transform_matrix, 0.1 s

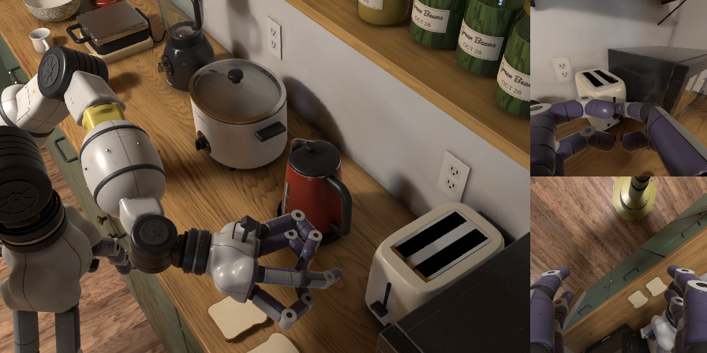R 648 -187 332, 0 0 -100, -4 100 0, 202, tips 29 -117 235, 29 116 235, -29 116 235, -29 -116 235. L 1022 35 211, 96 9 -25, 9 -100 0, 0, tips 0 0 235, 29 -18 173, -29 -18 173, -29 18 174. Camera 1028 -608 1131, -13 69 -71, 99 14 -4
right matrix: -0.999 -0.043 -0.001 0.648 -0.043 0.999 0.003 -0.187 0.001 0.003 -1.000 0.332; gripper: 0.202; thumb: 0.029 -0.117 0.235; index: 0.029 0.116 0.235; middle: -0.029 0.116 0.235; ring: -0.029 -0.116 0.235
left matrix: 0.248 0.095 0.964 1.022 0.028 -0.995 0.091 0.035 0.968 0.005 -0.249 0.211; gripper: 0.000; thumb: 0.000 0.000 0.235; index: 0.029 -0.018 0.173; middle: -0.029 -0.018 0.173; ring: -0.029 0.018 0.174

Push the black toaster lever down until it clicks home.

right matrix: -0.999 -0.043 0.000 0.649 -0.043 0.999 0.000 -0.187 0.000 0.000 -1.000 0.332
left matrix: 0.255 0.101 0.962 0.999 0.029 -0.995 0.097 0.032 0.967 0.003 -0.257 0.231; thumb: 0.001 0.000 0.235; middle: -0.029 -0.018 0.174; ring: -0.029 0.018 0.173
